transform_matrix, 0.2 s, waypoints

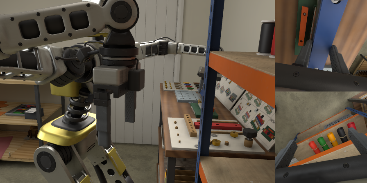R 291 -391 221, 0 0 -100, 0 100 0, 110. L 399 457 105, -19 -5 -98, -94 -26 20, 38. Base. Camera 464 -788 399, -31 92 -24, 94 33 2
right matrix: -1.000 0.000 0.001 0.291 0.000 1.000 0.000 -0.391 -0.001 0.000 -1.000 0.221; gripper: 0.110
left matrix: 0.263 -0.945 -0.195 0.399 -0.965 -0.258 -0.052 0.457 -0.002 0.202 -0.979 0.105; gripper: 0.038
base: 0.000 0.000 0.000

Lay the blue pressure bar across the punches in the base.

right matrix: -1.000 0.000 0.000 0.291 0.000 1.000 0.000 -0.391 0.000 0.000 -1.000 0.221
left matrix: 0.262 -0.945 -0.195 0.399 -0.965 -0.256 -0.053 0.456 0.000 0.202 -0.979 0.099; gripper: 0.000
